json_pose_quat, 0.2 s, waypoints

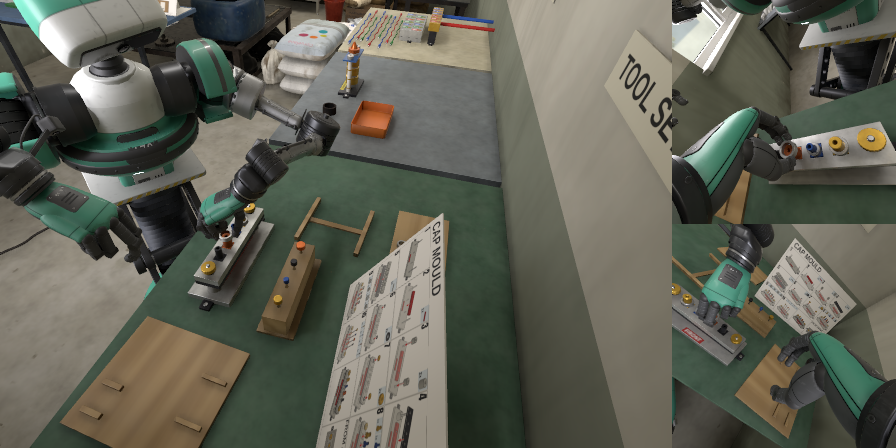R 436 -133 235, 0 1 -100, 71 70 0, 39, tips 14 20 124, 24 74 125, 6 74 125, -10 40 66, -22 39 60. L 378 66 112, -2 -1 -100, 53 85 -2, 23, tips 15 -28 124, 24 -66 125, 6 -66 125, -10 -43 56, -22 -42 51. Base. Camera 968 -104 702, -56 46 -70, 60 80 4
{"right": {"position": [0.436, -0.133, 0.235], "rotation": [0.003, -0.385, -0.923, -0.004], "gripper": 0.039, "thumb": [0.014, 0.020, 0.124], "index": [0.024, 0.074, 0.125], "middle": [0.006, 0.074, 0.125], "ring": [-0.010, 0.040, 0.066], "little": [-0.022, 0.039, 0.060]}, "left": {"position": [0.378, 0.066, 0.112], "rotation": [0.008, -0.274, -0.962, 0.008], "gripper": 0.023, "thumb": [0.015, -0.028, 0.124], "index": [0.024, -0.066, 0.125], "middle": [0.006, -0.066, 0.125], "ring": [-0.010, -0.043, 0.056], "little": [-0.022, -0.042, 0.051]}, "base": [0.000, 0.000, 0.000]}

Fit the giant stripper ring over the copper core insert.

{"right": {"thumb": [0.015, 0.020, 0.124], "little": [-0.021, 0.039, 0.060]}, "left": {"position": [0.378, 0.066, 0.108], "gripper": 0.008, "thumb": [0.015, -0.038, 0.122], "index": [0.023, -0.061, 0.124], "middle": [0.006, -0.062, 0.123], "ring": [-0.010, -0.044, 0.056]}}
